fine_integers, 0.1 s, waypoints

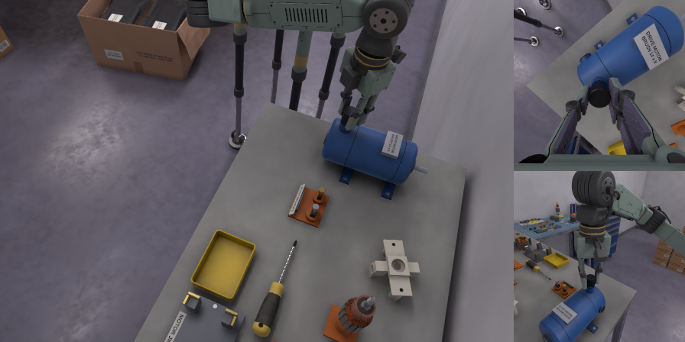R 440 488 159, 0 0 -100, 30 95 0, 28. Camera 985 681 768, -42 -33 -84, -66 75 4
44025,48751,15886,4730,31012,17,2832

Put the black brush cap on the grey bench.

44052,48769,15903,-2777,31251,33,23
